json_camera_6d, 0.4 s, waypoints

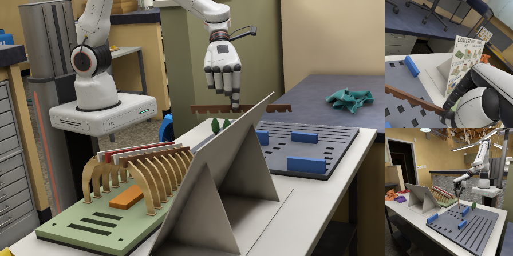R 128 -76 1487, 12 97 22, -1 22 -97, 0, tips 21 55 176, 23 77 178, 9 65 89, -15 61 79, -31 59 72. Base. Camera 575, -10 -95 -31
{"arm": {"position": [0.128, -0.076, 1.487], "rotation": [0.993, -0.111, -0.033, -0.008, 0.223, -0.975], "gripper": 0.000, "thumb": [0.021, 0.055, 0.176], "index": [0.023, 0.077, 0.178], "middle": [0.009, 0.065, 0.089], "ring": [-0.015, 0.061, 0.079], "little": [-0.031, 0.059, 0.072]}, "base": [0.000, 0.000, 0.000]}

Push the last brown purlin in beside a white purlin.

{"arm": {"position": [0.044, -0.078, 1.432], "rotation": [0.973, -0.131, 0.189, 0.211, 0.175, -0.962], "gripper": 0.000, "thumb": [0.022, 0.063, 0.174], "index": [0.025, 0.068, 0.175], "middle": [0.009, 0.064, 0.090], "ring": [-0.014, 0.061, 0.079], "little": [-0.030, 0.059, 0.073]}, "base": [0.000, 0.000, 0.000]}
